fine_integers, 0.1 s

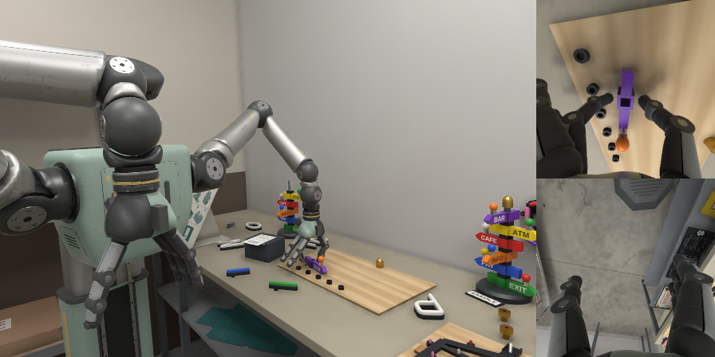R 444 -195 266, 0 0 -100, 0 100 0, 126, tips 0 -75 145, 23 74 147, 0 74 147, -23 74 147. L 247 556 35, 0 1 -100, 48 88 0, 36, tips 0 28 144, 23 -102 129, 0 -26 146, -23 -101 131. Base. Camera 880 -448 485, -63 77 -13, 78 63 -4
44352,-19519,26601,2,-31398,18,12610,0,-7530,14509,2303,7362,14674,0,7362,14674,-2303,7362,14674,24718,55589,3540,-7731,-30396,-74,3600,0,2792,14436,2303,-10237,12905,0,-2578,14631,-2303,-10060,13100,0,0,0

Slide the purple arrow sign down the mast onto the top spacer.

44368,-19562,26586,0,-31408,-1,12610,0,-7528,14510,2303,7360,14675,0,7360,14675,-2303,7360,14675,24735,55552,3593,-7731,-30404,-82,3079,0,2492,14436,2303,-10179,12966,0,-2228,14631,-2303,-10260,12900,7,2,-3
